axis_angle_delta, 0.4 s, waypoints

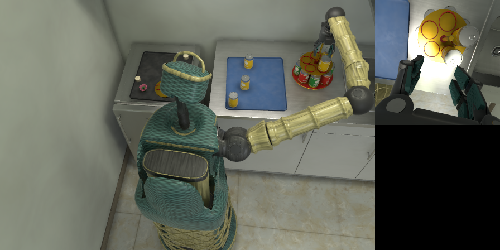R 717 -595 268, 0 0 -100, 0 -100 0, 64. Base. Camera -691 -262 1602, 52 18 -83, 21 -98 -8

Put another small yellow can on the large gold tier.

position: 0.1 9.2 -3.0; rotation: 0.35 0.31 -0.88 0.7; gripper: 7.0
base: 0.0 0.0 0.0
